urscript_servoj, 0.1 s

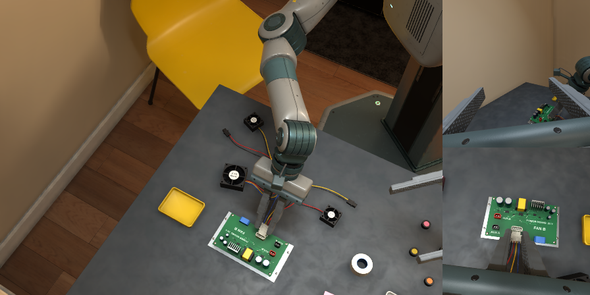R joints 75 -21 -72 60 -132 80 37, 661 330 51, 37 28 -88, 61 -79 0, 21. L joints -33 51 68 139 -103 46 10, 456 516 305, 99 -16 -7, -15 -99 4, 128. Torso joints 623. Camera 883 756 1248, -15 -48 -86, -93 36 -4
servoj([1.3034, -0.3579, -1.2573, 1.0429, -2.3002, 1.3894, 0.6502]) # right
rq_move(213) # right
servoj([-0.5818, 0.8921, 1.1891, 2.4285, -1.7969, 0.7948, 0.1682]) # left
rq_move(0) # left
set_torso([0.623])

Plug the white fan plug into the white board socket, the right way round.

servoj([1.2980, -0.3455, -1.2631, 1.0671, -2.3292, 1.3499, 0.6691]) # right
rq_move(218) # right
servoj([-0.5817, 0.8928, 1.1881, 2.4275, -1.7970, 0.7943, 0.1678]) # left
